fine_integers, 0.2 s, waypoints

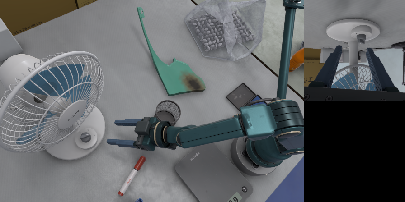R 472 16 106, 82 -9 -57, 17 98 9, 51. Camera 406 191 710, -5 -44 -90, -99 -11 10
47209,1610,10563,2407,21641,-51,5141

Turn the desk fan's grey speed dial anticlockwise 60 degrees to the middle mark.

50665,3959,9278,3477,20685,-1691,5141
